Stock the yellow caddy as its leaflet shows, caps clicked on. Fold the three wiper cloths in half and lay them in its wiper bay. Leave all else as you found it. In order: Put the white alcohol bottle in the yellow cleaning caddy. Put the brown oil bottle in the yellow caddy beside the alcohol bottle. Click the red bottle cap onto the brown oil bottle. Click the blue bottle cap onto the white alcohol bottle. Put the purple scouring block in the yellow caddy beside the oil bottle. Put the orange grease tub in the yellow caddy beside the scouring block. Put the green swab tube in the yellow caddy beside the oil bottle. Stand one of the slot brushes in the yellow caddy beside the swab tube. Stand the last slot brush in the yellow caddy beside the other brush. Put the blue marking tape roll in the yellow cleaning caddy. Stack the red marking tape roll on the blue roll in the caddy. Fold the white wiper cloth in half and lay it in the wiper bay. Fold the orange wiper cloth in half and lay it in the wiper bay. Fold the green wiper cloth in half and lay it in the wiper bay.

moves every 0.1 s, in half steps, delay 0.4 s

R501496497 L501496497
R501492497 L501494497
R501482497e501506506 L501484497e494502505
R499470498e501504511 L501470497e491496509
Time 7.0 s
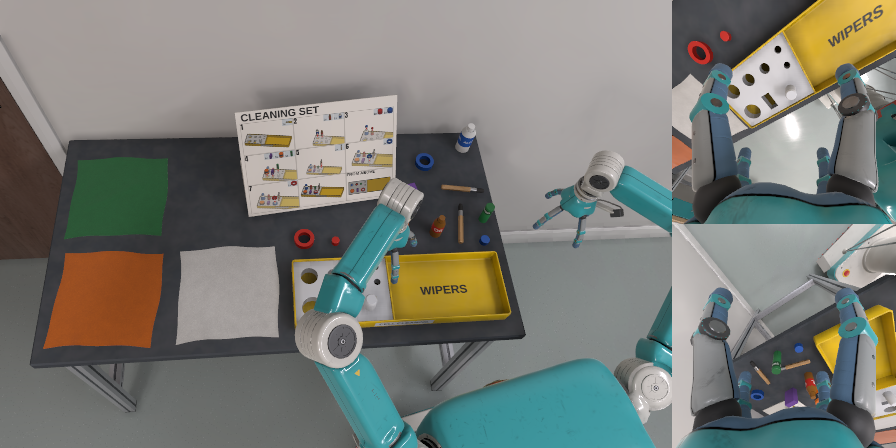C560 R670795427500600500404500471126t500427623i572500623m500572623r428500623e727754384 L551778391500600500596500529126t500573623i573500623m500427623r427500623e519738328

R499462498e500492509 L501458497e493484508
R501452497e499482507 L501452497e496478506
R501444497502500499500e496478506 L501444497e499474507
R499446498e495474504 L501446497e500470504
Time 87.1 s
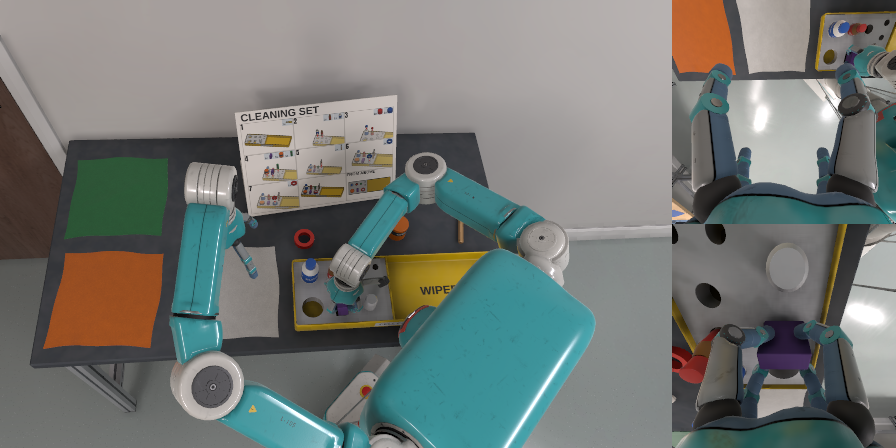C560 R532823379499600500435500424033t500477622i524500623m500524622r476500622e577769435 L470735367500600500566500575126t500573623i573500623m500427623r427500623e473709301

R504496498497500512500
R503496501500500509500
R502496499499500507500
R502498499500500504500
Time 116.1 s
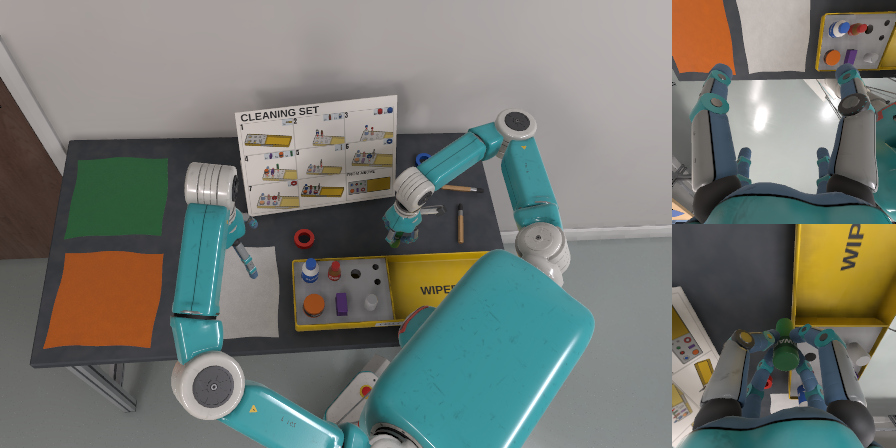C560 R564808417500600499436499423020t500485623i518500623m500518623r485500623e627754458 L470735367500600500566500575126t500573623i573500623m500427623r427500623e473710301

R445526455m501485493
R467536474m501485493
R491536491m501485493
R502522499m502485493
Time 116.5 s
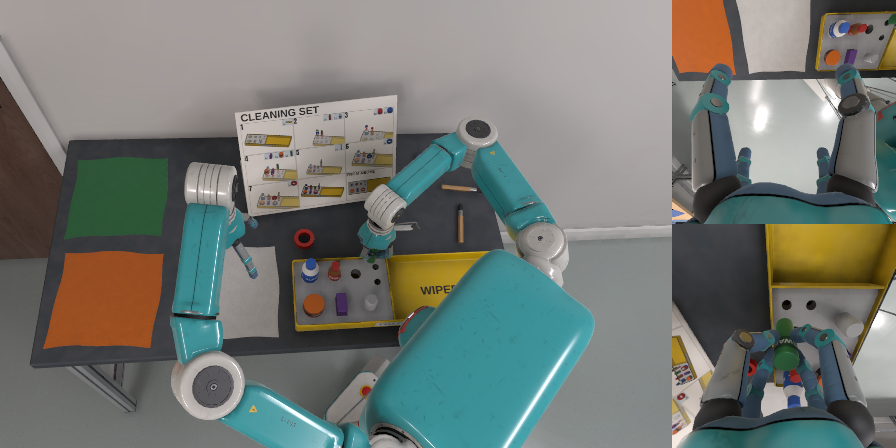C560 R548808406500600500436500423020t500485623i518500623m500517623r485500623e605758454 L470736367500600500566500575126t500573623i573500623m500427623r427500623e473710301

Rm502485493
R502498499m502485493
Rm502485493
Rm502485493
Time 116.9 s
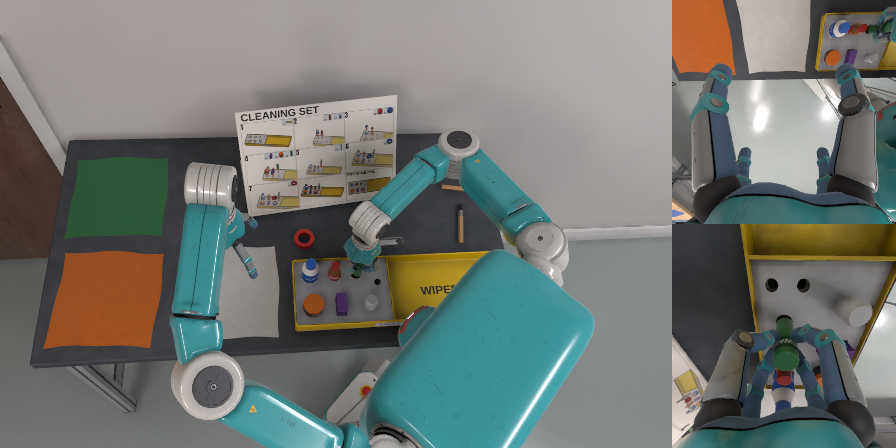C560 R542816401500600500436500423020t500485623i518500623m500517623r485500623e596763449 L470736367500600500566500575126t500573623i573500623m500427623r427500623e473710301

Rm502485493
Rm502485493
R500500500m502485493
Rm502485493
Rm502485493
Rm502485493
Rm502485493
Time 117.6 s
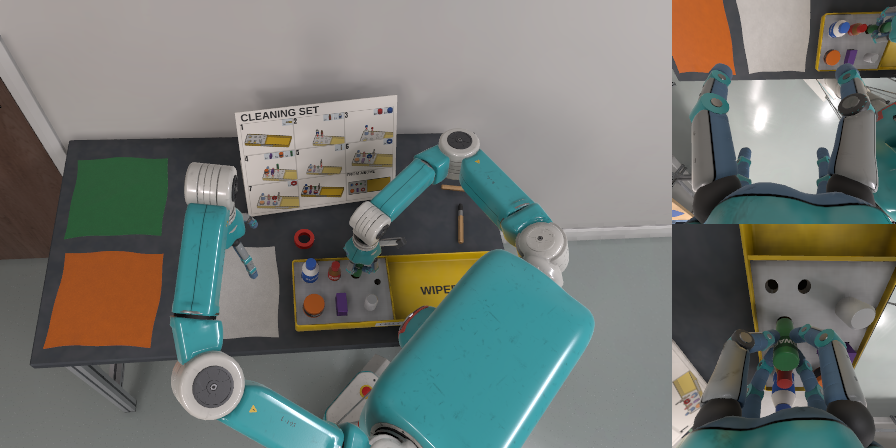C560 R542817401500600500436500423020t500485623i518500623m500517623r485500623e596764449 L470735367500600500566500575126t500573623i573500623m500427623r427500623e473710301

Rm502485493
R502500499m502485493
R501504497m502485493
R501506497m502485493
R502506499m502485493
R502504499m502485493
Rm502485493
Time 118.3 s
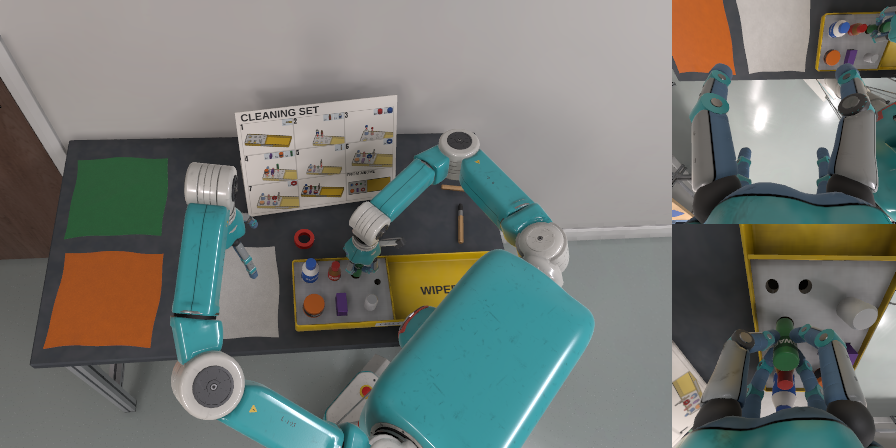C560 R542817402500600500436500423020t500485623i518500623m500517623r485500623e596764449 L470735367500600500566500575126t500573623i573500623m500427623r427500623e473710301

R502498499m502485493
Rm502485493
Rm502484493
R502500499m502484493
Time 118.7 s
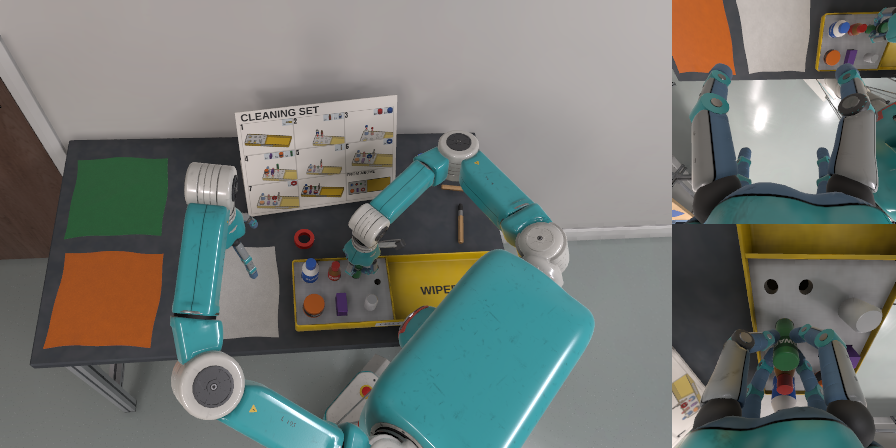C560 R542819401500600500436500423020t500485623i518500623m500517623r485500623e596765449 L470735367500600500566500575126t500573623i573500623m500427623r427500623e473710301

R502502499m502485493
R502506499m502485493
R502510499m502485493
R502514499m502484493
R502514499i485500493m502484493r513500494
R501512497m502484493
